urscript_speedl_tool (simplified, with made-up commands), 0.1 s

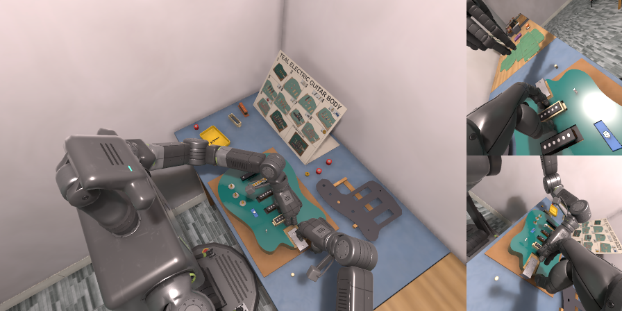R 150 877 242, 0 100 0, -53 0 85, 27, tips 15 25 124, 23 67 126, 6 68 125, -10 41 66, -22 39 59. L 97 997 374, -1 100 1, -51 -1 86, 32, tips 15 -23 125, 24 -70 125, 6 -70 126, -10 -40 65, -21 -39 59. Base. Camera 1890, -7 84 54, 100 9 0

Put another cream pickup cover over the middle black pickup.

right: speedl(in_tool([0.000, 0.000, 0.000, 0.00, 0.00, 0.00]), a=5)
right: rq_move(183)
right: set_thumb([0.000, 0.000, 0.000])
right: set_index([0.000, 0.000, 0.000])
right: set_middle([0.000, 0.000, 0.000])
right: set_ring([0.000, 0.000, 0.000])
right: set_little([0.000, 0.000, 0.000])
left: speedl(in_tool([-0.006, 0.051, -0.054, 0.00, 0.00, -0.17]), a=5)
left: rq_move(170)
left: set_thumb([0.000, 0.000, 0.000])
left: set_index([0.000, 0.000, 0.000])
left: set_middle([0.000, 0.000, 0.000])
left: set_ring([0.000, 0.000, 0.000])
left: set_little([0.000, 0.000, 0.000])
set_base([0.000, 0.000, 0.00])
